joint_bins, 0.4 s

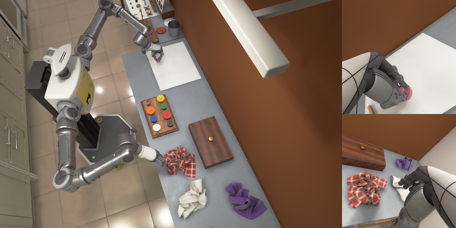R joints 47 93 -25 101 -102 78 -141, 576 -457 1116, 0 0 -100, 97 -26 0, 104, tips 9 -10 133, 25 112 135, 7 113 135, -11 113 131. L joints 76 92 -81 115 -115 55 -110, 568 376 963, 1 -7 -100, -96 -28 1, 6, tips 16 -37 134, 25 -59 135, 8 -59 135, -11 -46 61. Torso joints 691. Base. Camera 723 -833 2366, -3 46 -89, 100 1 -3

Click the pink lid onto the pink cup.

128 128 128 128 128 128 128 255 128 128 128 128 128 128 128 128 128 128 128 128 132 102 139 156 112 150 163 0 128 128 128 128 128 128 128 128 128 128 128 128 128 128 128 128
